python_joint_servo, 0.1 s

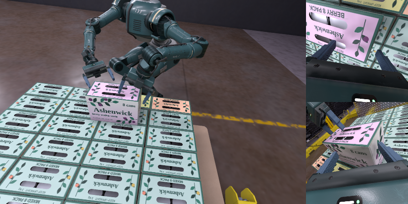R joints 76 -12 -98 48 -12 19 -79, 523 306 600, 14 96 -24, 97 -19 -17, 110. L joints 72 83 -67 87 98 -78 -134, 466 495 612, 28 -19 -94, -63 70 -33, 110. Torso joints 16. Camera 789 952 1072, -53 -53 -66, -76 65 9
right.servo_j([1.331, -0.217, -1.712, 0.838, -0.214, 0.329, -1.375])
right.gripper.move(0.110)
left.servo_j([1.263, 1.441, -1.170, 1.516, 1.704, -1.363, -2.341])
left.gripper.move(0.110)
torso.move(0.016)

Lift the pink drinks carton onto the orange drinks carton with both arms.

right.servo_j([1.327, -0.232, -1.714, 0.836, -0.217, 0.315, -1.372])
left.servo_j([1.269, 1.416, -1.166, 1.515, 1.690, -1.368, -2.318])
